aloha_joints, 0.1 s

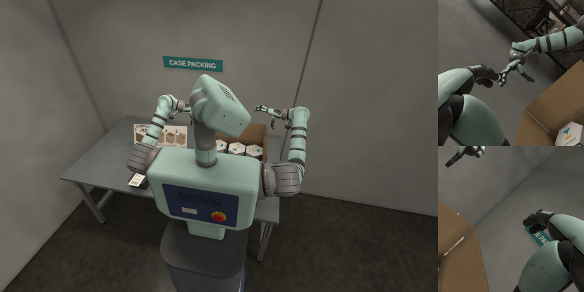R joints 45 24 9 76 115 -102 -21, 561 -172 532, 20 54 -82, 28 77 57, 81, tips 13 -31 89, 18 110 89, 3 111 91. L joints 38 34 0 97 129 -98 -12, 468 152 559, 10 -57 -82, -15 80 -58, 81, tips 13 32 89, 18 -110 90, 4 -111 90. Torso joints 449. Base. Camera -441 -128 1157, 75 16 -64, 20 -98 0
[0.655, 0.594, -0.002, 1.689, 2.255, -1.711, -0.213, 1.00, 0.013, 0.032, 0.089, 0.018, -0.110, 0.090, 0.004, -0.111, 0.090, 0.786, 0.423, 0.150, 1.332, 2.009, -1.780, -0.361, 1.00, 0.013, -0.031, 0.089, 0.018, 0.110, 0.089, 0.003, 0.111, 0.091, 0.449, 0.000, 0.000, 0.000]

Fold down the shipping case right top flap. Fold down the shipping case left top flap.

[0.639, 0.537, -0.027, 1.674, 2.185, -1.683, -0.256, 1.00, 0.013, 0.032, 0.089, 0.018, -0.110, 0.090, 0.003, -0.111, 0.090, 0.808, 0.451, 0.163, 1.267, 2.041, -1.804, -0.391, 1.00, 0.012, -0.032, 0.088, 0.018, 0.110, 0.089, 0.003, 0.111, 0.091, 0.449, 0.000, 0.000, 0.000]
